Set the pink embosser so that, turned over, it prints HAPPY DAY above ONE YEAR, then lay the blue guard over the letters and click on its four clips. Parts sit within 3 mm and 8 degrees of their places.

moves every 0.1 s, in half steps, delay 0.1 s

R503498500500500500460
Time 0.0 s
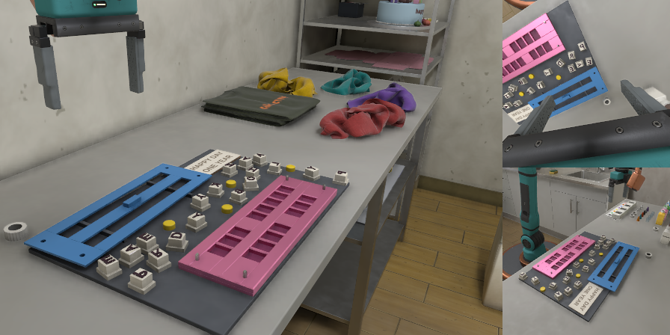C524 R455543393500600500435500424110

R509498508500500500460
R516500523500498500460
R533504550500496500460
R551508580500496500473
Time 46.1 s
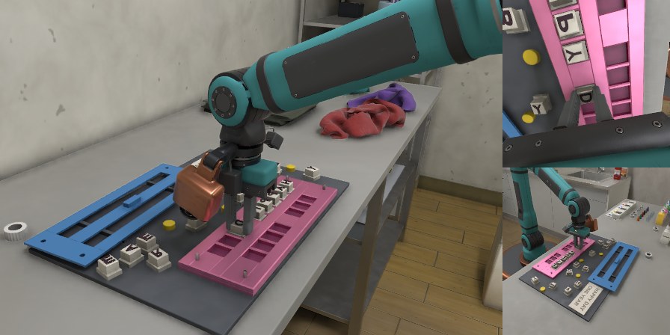C524 R502605417501600500589499454022

R501498499500500500517
hold
hold
hold
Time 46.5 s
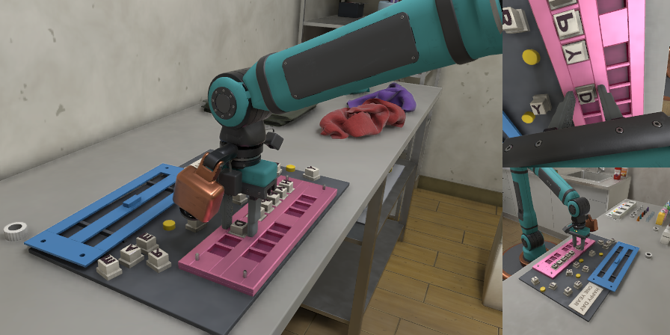C524 R502606417501600500589500454039

R501494499
R501476499
R501456501
R502448515501510501500
R501452534501522501500
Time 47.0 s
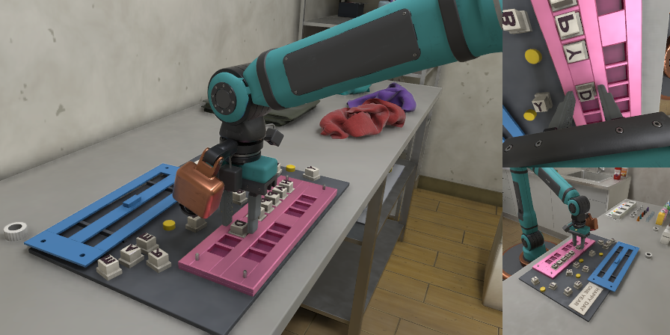C524 R502603417501600500589499454039

R502466568500544500500
R502482598500562500500
R503492623500578500500
R505496636500586500500
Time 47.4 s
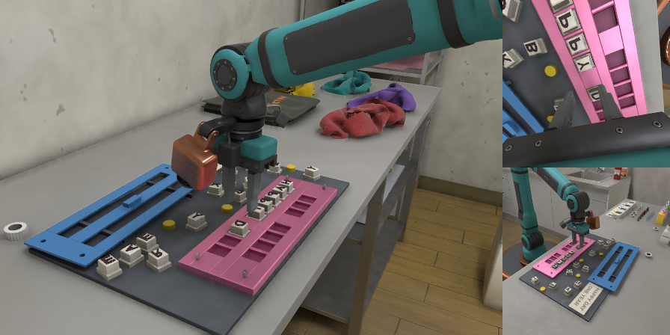C524 R502597426500600500578500437039

R505498644500590500500
R505498647500592500500
R505500647503594500500
R505498647503594500500
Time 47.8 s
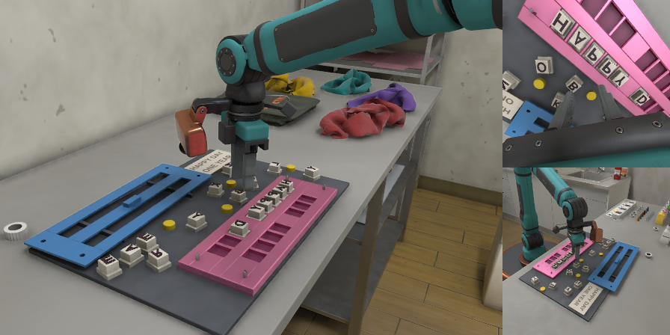C524 R502596449500600499539499408039

R505498647503594500500
R504498646503592500500
R505504641501590499500
R503510631501584499500
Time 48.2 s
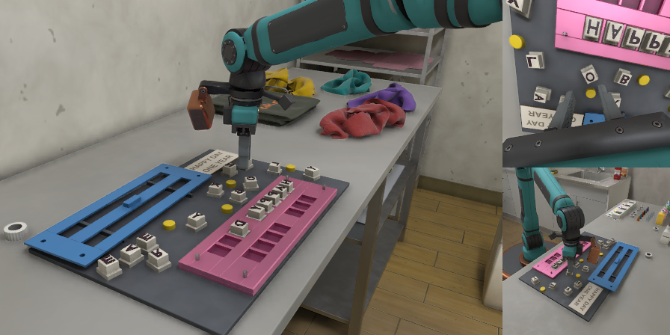C524 R503596473500600499487499401039

R504520607503568500500
R501524578503550500500
R500518544
hold
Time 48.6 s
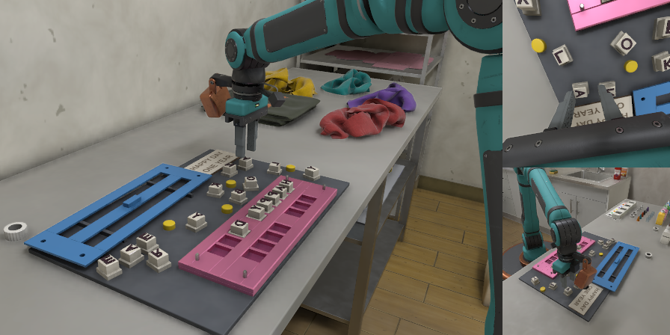C524 R503599492500600499448500415039

R500500506501504501500
hold
R501498499
R500498497
